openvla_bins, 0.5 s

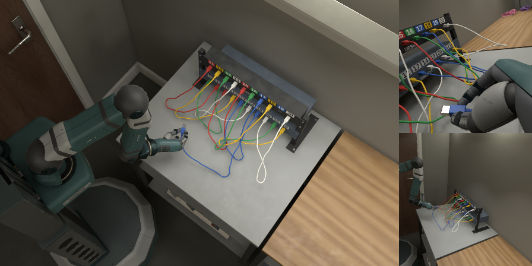R -67 -4 1701, 41 -51 75, 89 40 -22, 2, tips 14 34 124, 16 58 125, 7 45 63. Base. Camera 2480, -1 -38 -92

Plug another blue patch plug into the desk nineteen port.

191 129 65 122 139 144 0 128 129 127 128 125 127 128 128 128 128 128 128
